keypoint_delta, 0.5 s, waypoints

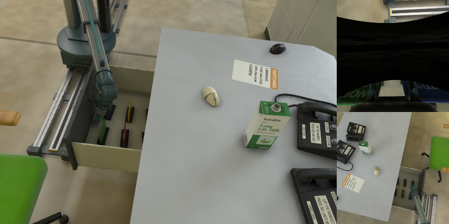R -263 1188 940, -33 95 3, 8 0 100, 42. Base. Camera 1211, 7 76 65, 100 -10 0

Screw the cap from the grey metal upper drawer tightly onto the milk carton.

R499504500503501540497501460
